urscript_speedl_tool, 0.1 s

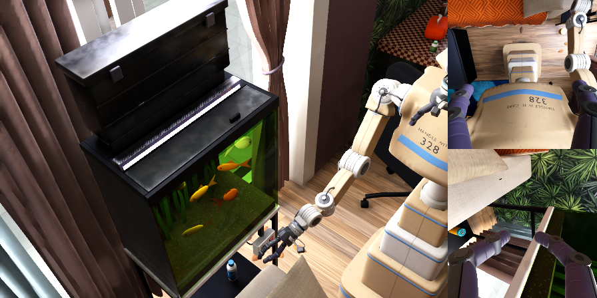R 25 1434 873, -78 42 -47, -37 -91 -19, 31, tips 0 -24 146, 0 24 147. L 534 885 919, 0 100 0, -72 0 69, 126, tips 0 75 146, 0 -74 147. Camera 2279, -6 70 71, 100 9 0

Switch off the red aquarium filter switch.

speedl(in_tool([-0.080, -0.181, -0.074, 0.64, -0.43, -1.29]), a=5) # right
rq_move(192) # right
set_thumb([0.000, 0.000, 0.000]) # right
set_index([0.000, 0.000, 0.000]) # right
speedl(in_tool([0.000, 0.000, 0.000, 0.00, 0.00, 0.00]), a=5) # left
rq_move(0) # left
set_thumb([0.000, 0.000, 0.000]) # left
set_index([0.000, 0.000, 0.000]) # left
